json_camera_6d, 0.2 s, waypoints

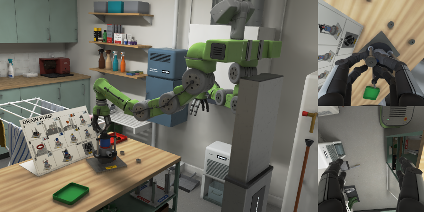R 280 38 1997, -5 96 26, -68 16 -71, 126, tips 18 -74 147, 18 74 147, -18 74 147, -18 -74 147. L -325 136 1634, -5 96 26, 98 9 -18, 14, tips 19 15 147, 18 -15 147, -18 -15 147, -18 15 146. Base. Camera 759, 5 -96 -26
{"right": {"position": [0.280, 0.038, 1.997], "rotation": [0.727, 0.214, -0.652, -0.685, 0.157, -0.712], "gripper": 0.126, "thumb": [0.018, -0.074, 0.147], "index": [0.018, 0.074, 0.147], "middle": [-0.018, 0.074, 0.147], "ring": [-0.018, -0.074, 0.147]}, "left": {"position": [-0.325, 0.136, 1.634], "rotation": [0.194, -0.249, 0.949, 0.980, 0.095, -0.176], "gripper": 0.014, "thumb": [0.019, 0.015, 0.147], "index": [0.018, -0.015, 0.147], "middle": [-0.018, -0.015, 0.147], "ring": [-0.018, 0.015, 0.146]}, "base": [0.000, 0.000, 0.000]}

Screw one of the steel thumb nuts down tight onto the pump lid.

{"right": {"position": [0.280, 0.038, 1.997], "rotation": [0.727, 0.214, -0.652, -0.685, 0.157, -0.712], "gripper": 0.126, "thumb": [0.018, -0.074, 0.147], "index": [0.018, 0.074, 0.147], "middle": [-0.018, 0.074, 0.147], "ring": [-0.018, -0.074, 0.147]}, "left": {"position": [-0.325, 0.137, 1.634], "rotation": [0.016, -0.261, 0.965, 0.998, 0.056, -0.001], "gripper": 0.014, "thumb": [0.019, 0.015, 0.147], "index": [0.018, -0.016, 0.146], "middle": [-0.018, -0.015, 0.147], "ring": [-0.018, 0.016, 0.146]}, "base": [0.000, 0.000, 0.000]}
